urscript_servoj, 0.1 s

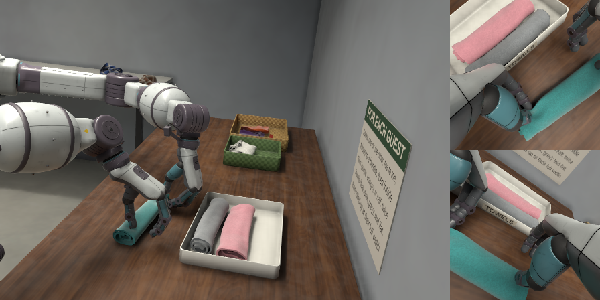R joints 134 46 -105 107 59 -68 74, 810 -155 853, -3 0 -100, 100 -7 -3, 41, tips 21 28 153, 30 89 155, 5 89 155. L joints 120 25 -84 74 91 -86 36, 818 28 837, -59 0 -80, -78 26 57, 0, tips 22 -47 153, 30 -68 154, 6 -67 153. Torso joints 297. Base. Camera 1093 -1069 1402, -10 94 -33, 99 14 9
servoj([2.3449, 0.7946, -1.8274, 1.8697, 1.0297, -1.1807, 1.2996]) # right
rq_move(168) # right
set_thumb([0.021, 0.028, 0.153]) # right
set_index([0.030, 0.089, 0.155]) # right
set_middle([0.005, 0.089, 0.155]) # right
servoj([2.0960, 0.4394, -1.4666, 1.2843, 1.5825, -1.4975, 0.6219]) # left
rq_move(254) # left
set_thumb([0.022, -0.047, 0.153]) # left
set_index([0.030, -0.068, 0.154]) # left
set_middle([0.006, -0.067, 0.153]) # left
set_torso([0.297])
set_base([0.000, 0.000, 0.0000])

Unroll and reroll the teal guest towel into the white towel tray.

servoj([2.3566, 0.8022, -1.8156, 1.8836, 1.0241, -1.1920, 1.3023]) # right
rq_move(133) # right
set_thumb([0.021, 0.018, 0.153]) # right
set_index([0.030, 0.098, 0.155]) # right
set_middle([0.005, 0.098, 0.155]) # right
servoj([2.0956, 0.4391, -1.4666, 1.2831, 1.5826, -1.4972, 0.6208]) # left
rq_move(255) # left
set_thumb([0.022, -0.058, 0.149]) # left
set_index([0.030, -0.060, 0.151]) # left
set_middle([0.006, -0.066, 0.152]) # left
set_base([0.000, 0.000, 0.0001])
